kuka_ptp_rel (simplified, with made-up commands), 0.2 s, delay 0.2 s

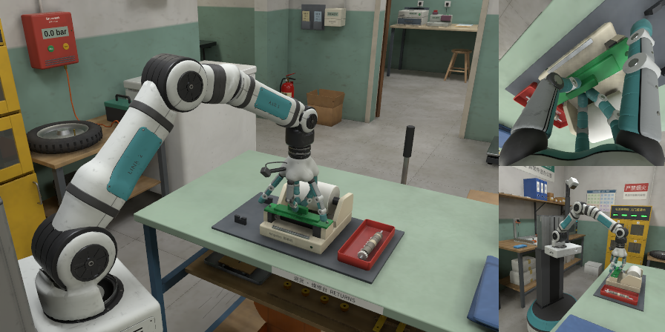R joints -5 36 81 0 62 -13, 678 58 116, 0 0 -100, 95 32 0, 15, tips 0 -16 146, 99 -32 140, 8 13 146, -7 13 145, -89 -29 145. Torso joints 596. Camera -114 -732 711, 57 72 -39, 78 -62 -2

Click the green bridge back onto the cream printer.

PTP_REL {A1 0.15, A2 -8.26, A3 9.48, A4 -0.61, A5 -11.10, A6 0.23}
GRIP(45.7)
SET_thumb({thumb_x 0.0, thumb_y -2.8, thumb_z 0.2})
SET_index({index_x 3.6, index_y -1.8, index_z -3.8})
SET_middle({middle_x 1.5, middle_y 2.1, middle_z 0.2})
SET_ring({ring_x -2.0, ring_y 2.1, ring_z 0.6})
SET_little({little_x -6.5, little_y -2.0, little_z -5.2})
